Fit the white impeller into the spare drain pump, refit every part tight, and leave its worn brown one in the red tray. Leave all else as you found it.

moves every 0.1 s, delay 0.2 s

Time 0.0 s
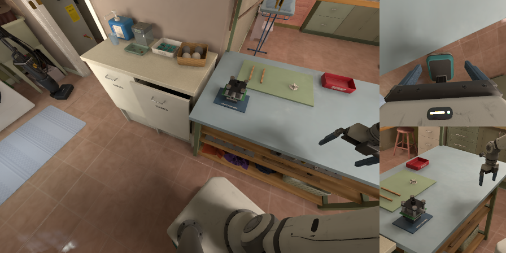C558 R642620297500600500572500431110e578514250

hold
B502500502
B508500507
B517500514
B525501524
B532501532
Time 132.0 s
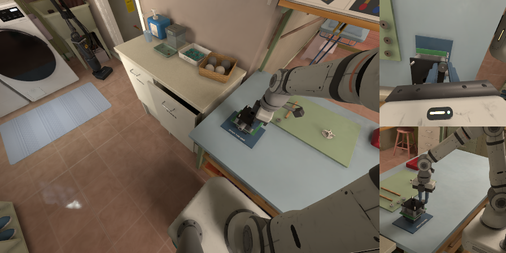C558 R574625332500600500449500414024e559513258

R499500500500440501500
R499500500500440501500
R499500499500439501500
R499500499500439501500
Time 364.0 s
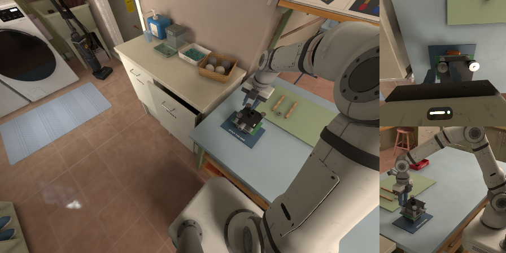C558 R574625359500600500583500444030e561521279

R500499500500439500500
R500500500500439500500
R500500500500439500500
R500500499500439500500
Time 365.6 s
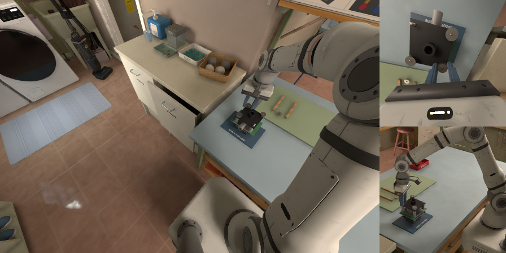C558 R573625359500600500408500540024e561521279

hold
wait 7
R500498500500524500500
R500498500500549500500
R500498500500560500500
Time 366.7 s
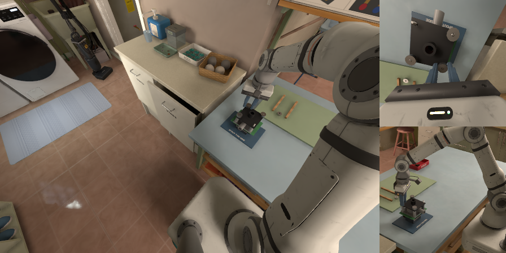C558 R573625359500600500408500540023e561521279

R500498500500561500500
R500498500500561499500
R500498500500561499500
R500499500500561499500
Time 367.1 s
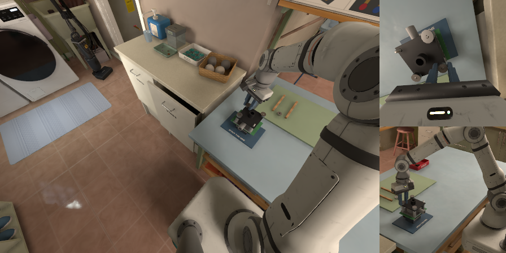C558 R573625359500600500453500588023e561521279

R500499500500561500500
R500498500500561500500
R500498500500561500500
R500498500500561500500
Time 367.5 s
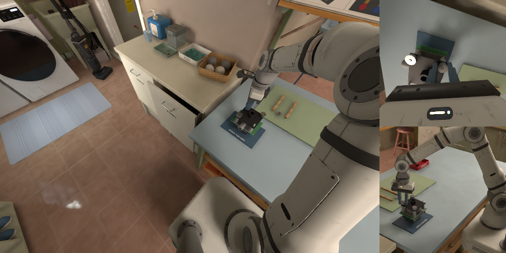C558 R573626359500600500548500588023e561521279

R500498500500561500500
R500499500500562500500
R500499500500562500500
R500498500499561500500
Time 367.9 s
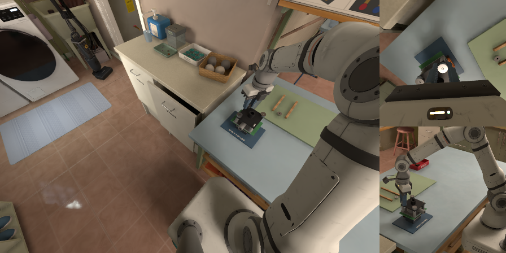C558 R573626359500600500598500518023e561521279

R500498500499561500500
R500498500500561500500
R500498500500561499500
R500499500500561499500
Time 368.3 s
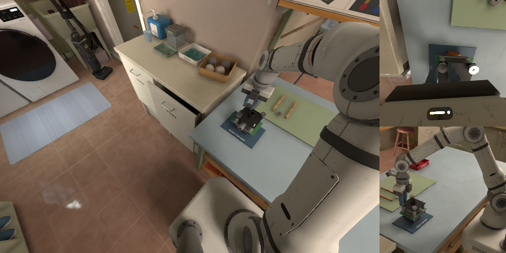C558 R573626359500600500576500435023e561522279

R500499500500561499500
R500499500500561499500
R500498500500561500500
R500499500500561500500
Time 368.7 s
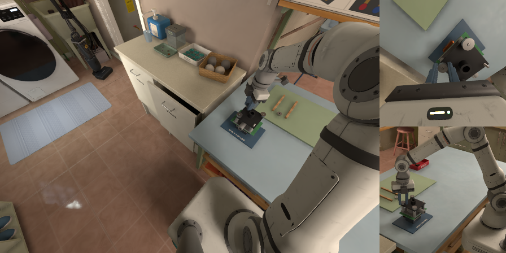C558 R574626359500600500497500400023e561521279

R500499500500561500500
R500499500500561500500
R500499500500557500510
R500499500499537500507
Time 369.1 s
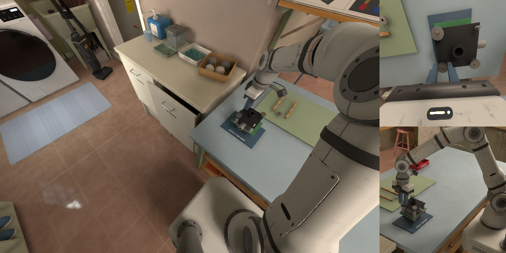C558 R574626359500600500421500439023e561521279

R500498500499511500500
R500499500500479500500
R500500499500453500500
R500500499500441500500
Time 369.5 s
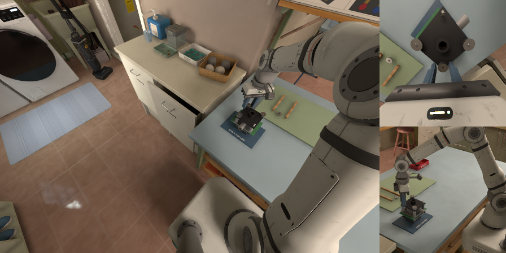C558 R574625359500600500401500488030e561522279

R500500500500439500500
R500500500500439500500
R500500500500439500500
R500500500500439501500
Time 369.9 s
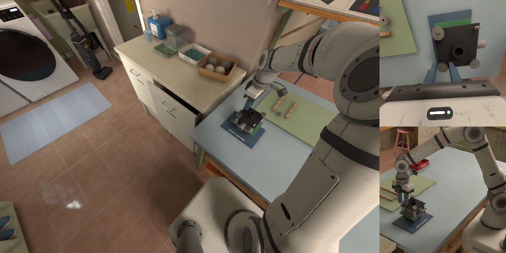C558 R574625359500600500436500423030e561521279

R500500500500439501500
R500500500500439500500
R500500500500439500500
R499499500500439500500
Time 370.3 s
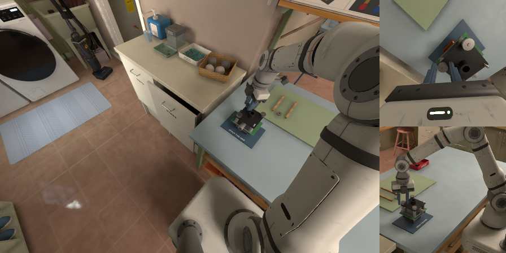C558 R574625359500600500520500402030e561521279

R500500500500439500500
R500500499500439500500
R500500499500439500500
R500499500500439500500
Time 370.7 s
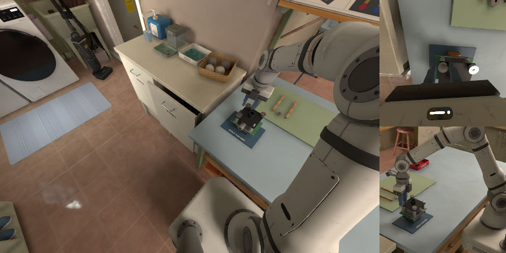C558 R573625359500600500583500444030e561521279

R500500500500439500500
R500500500500439500500
R500500500500439500500
R500499500500439500500
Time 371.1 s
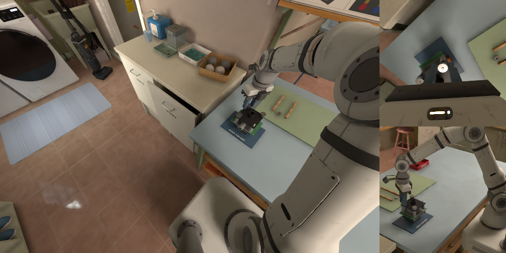C558 R573625359500600500596500529030e561521279

R500500500500439500500
R500500500500439500500
R500500500500439500500
R500500500500439500500
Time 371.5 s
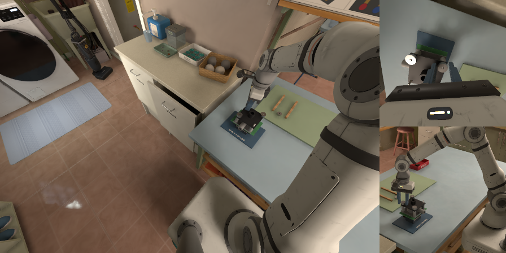C558 R573625359500600500528500596030e561521279

R500500500500439500500
R500499500500439500500
R500499500500443500489
R500500500500463500500
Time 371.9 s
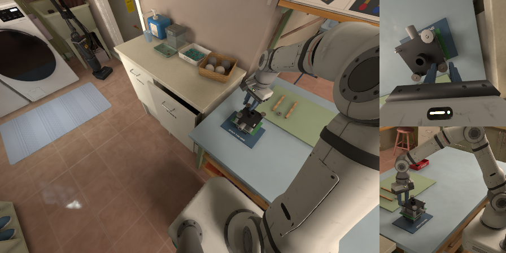C558 R574625359500600500443500582030e561521279

R500500500500485500500
hold
hold
hold
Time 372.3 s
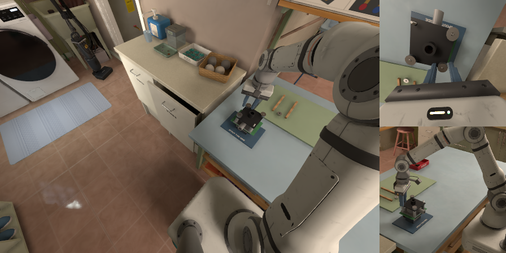C558 R574625359500600500408500540030e561521279

hold
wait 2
R500500499500524500500
R500500499500549500500
R500500499500560500500
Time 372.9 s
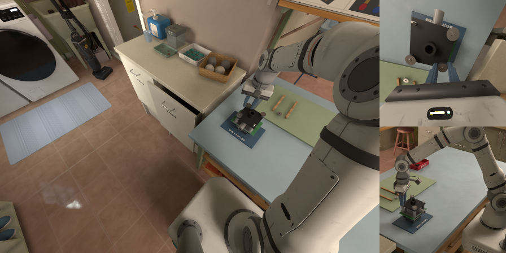C558 R574625359500600500408500540024e561521279

R500500500500561500500
R499500500500561500500
R499500500500561500500
R499500500500561500500
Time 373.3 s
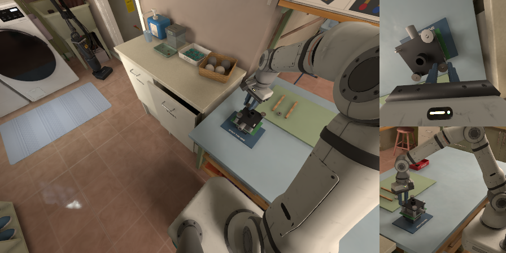C558 R574625359500600500463500593024e561521279

R499500500500561500500
R499500500500561500500
R499500500500561500500
R500500500500561500500
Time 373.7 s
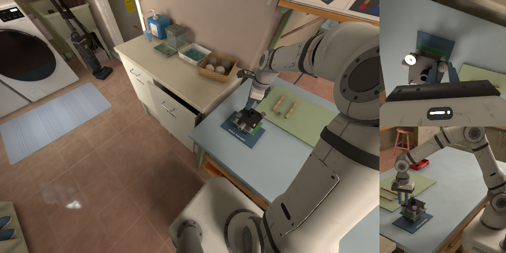C558 R574625359500600500539500592024e561521279

R500500500500561500500
R500500500499561500500
R500500500499561500500
R500500501500561500500
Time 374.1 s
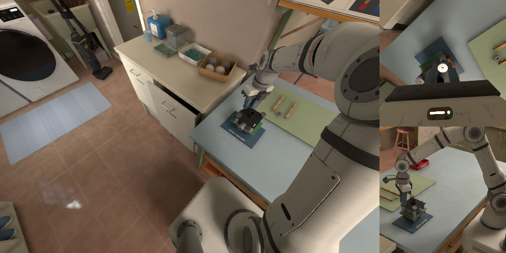C558 R574625359500600500598500518024e561521279

R500500500500561499500
R500500500500561499500
R500500500500561499500
R500500500499561500500
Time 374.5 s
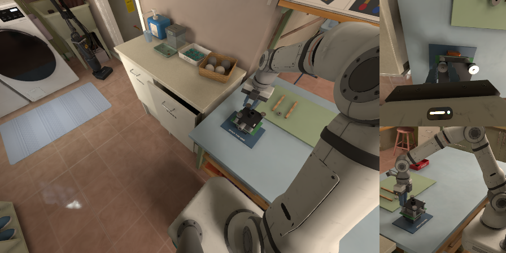C558 R573625359500600500576500435024e561521279

R501500500499561500500
R501500500499561500500
R501500500499562499500
R501500500499562499500
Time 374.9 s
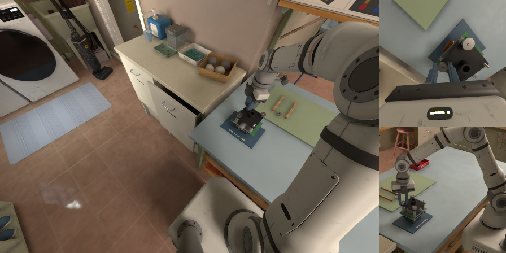C558 R573625359500600500498500400024e561521279

R500500500499561500500
R500500500500561500500
R500500499500557500510
R500500499500537500507
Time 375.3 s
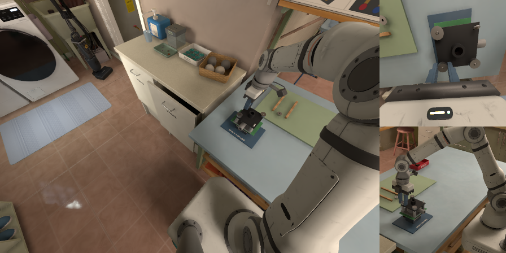C558 R573626359500600500428500431024e561522279

R500500499500511500500
R500499500500480500500
R500500500500456500500
R500500500500444500500
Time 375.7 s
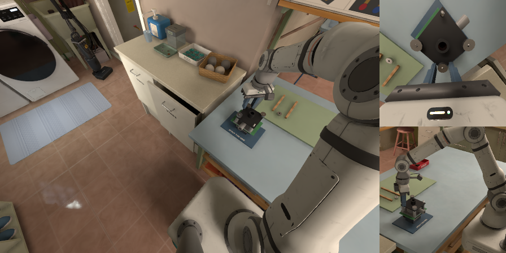C558 R573626359500600500401500488031e561521279

R500500500500442500500
R500500500500442500500
R500500500500442500500
R500499500500442501500
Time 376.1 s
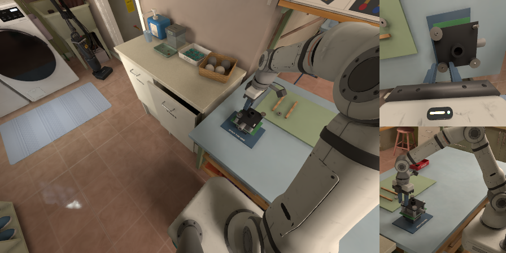C558 R574626359500600500433500426031e561521279

R500499500500442501500
R500500500500442500500
R500500500500446500486
R500500500500465500500
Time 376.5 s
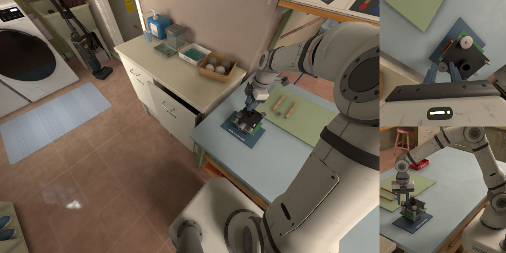C558 R574625359500600500511500401031e561521279

R500500500500486500500
hold
hold
R500500500500500500494
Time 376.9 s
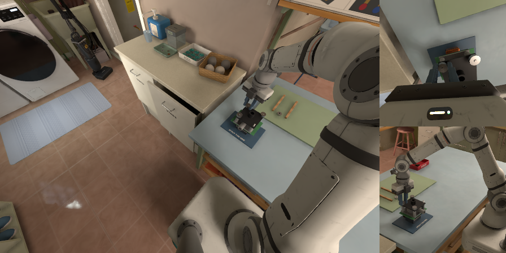C558 R574625359500600500560500420022e561521279

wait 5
R500501500
hold
hold
R500501500500512500500
R500501500500524500500
R500503500500526500500
R500505500500523500500
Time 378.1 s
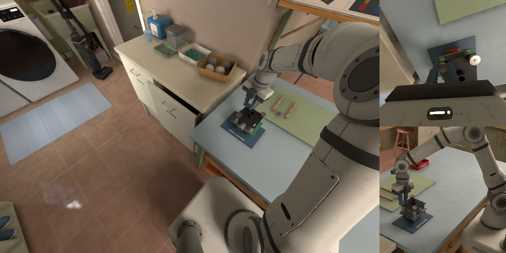C558 R574625359500600500555500416022e561521279

R500506500500522500500
R500506500500523500500
R500506500500523500500
R500506500500523500500
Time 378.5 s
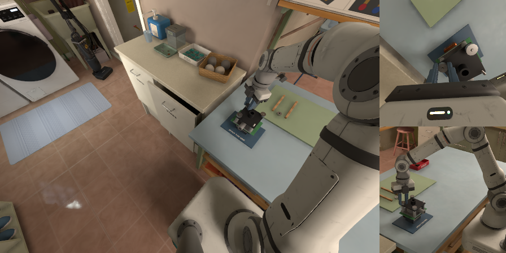C558 R574626359500600500527500404022e561522280

R500506500500523500500
R500506500500524500500
R500506500500524500500
R500506500499523500500
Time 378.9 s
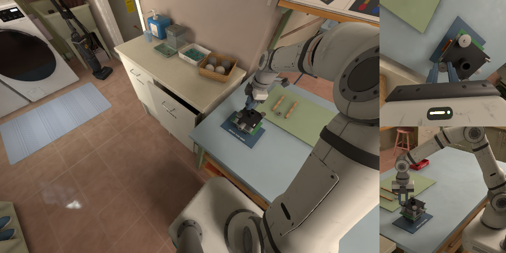C558 R574626359500600500490500400022e561522280

R500506500499523500500
R500506500500524500500
R500506500500524500500
R500506500499524500500
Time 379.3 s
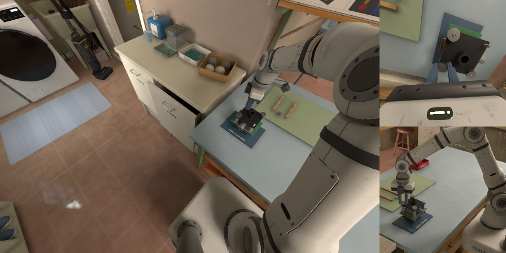C558 R574626359500600500462500408022e561522280

R500506500499524500500
R500506500499523500500
R500506500499518500500
R500506500499512500500
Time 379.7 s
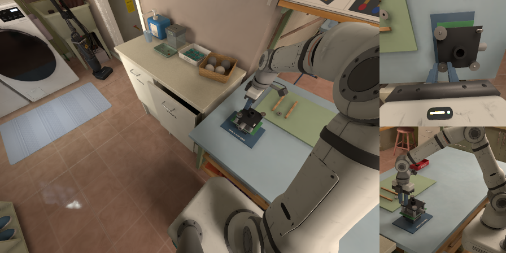C558 R574626359500600500430500428022e561522280

R500506500500509500500
R500500501500499500500
hold
hold
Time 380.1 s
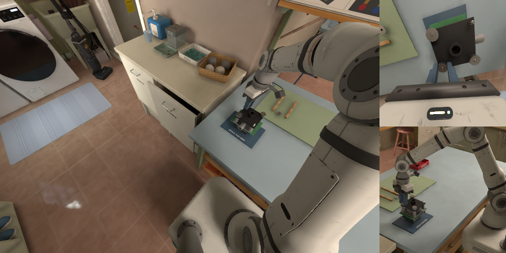C558 R574626359500600500418500442022e561522280

hold
hold
R500502501500508500500
R500504501500515500500
R500504501500512500500
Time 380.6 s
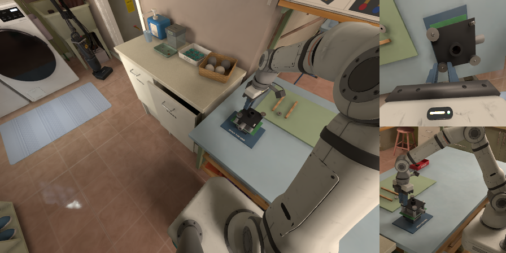C558 R574626359500600500420500440022e561521279

hold
hold
R500502501500502500500
R500501501500502500510
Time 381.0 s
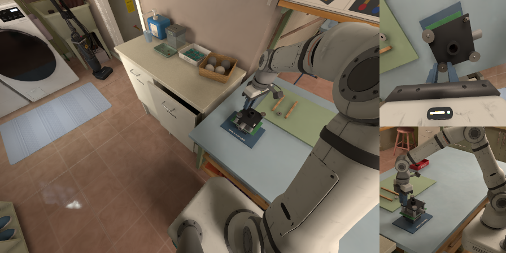C558 R574626359500600500413500450022e561522280

R500500501
hold
hold
hold
hold
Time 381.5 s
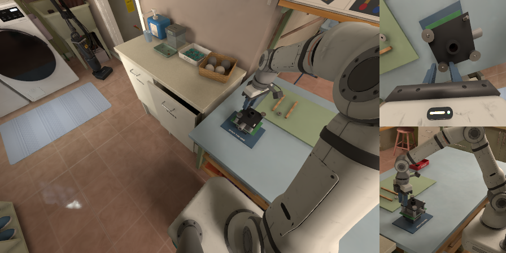C558 R574626359500600500412500452032e561522279

R500489500
R502479500
R512478501
R524486503500498500500
R534495505500487500500
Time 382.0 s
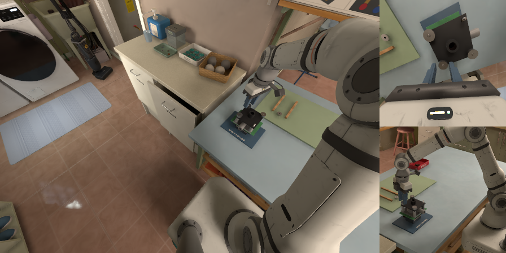C558 R574621359500600500412500452032e561521278

R539502505500475500500
R540507506500462500500
R540510506500453500500
R540511506500449500500
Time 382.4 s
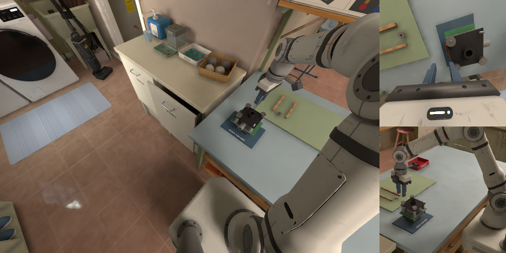C558 R587618361500600500423500437032e565522279

R539513505501448500500
R538517504501448500500
R537519505500448500500
R534521505500448499500
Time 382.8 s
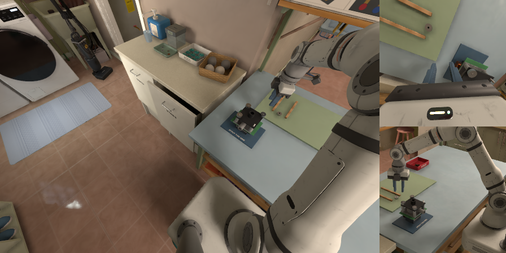C558 R603623363499600500482500402032e573526284

R531523504500449499500
R527524503501449500500
R524524503501448500500
R519523502500448500500
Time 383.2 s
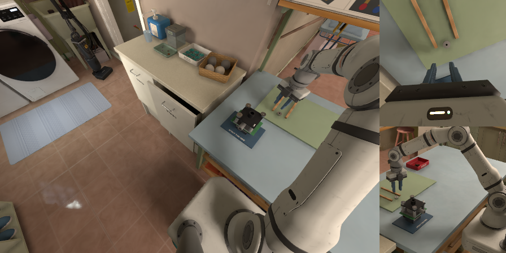C558 R618632365500600500554500416032e581533290

R513521501500449500500
R508517501500457500500
R504513500501467499500
R501506500501481499500
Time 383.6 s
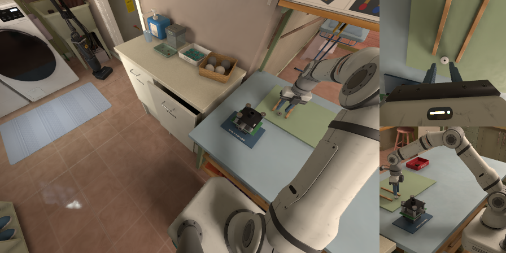C558 R626641366499600500597501475032e587539295

R500502500500493500500
hold
R500500500
hold
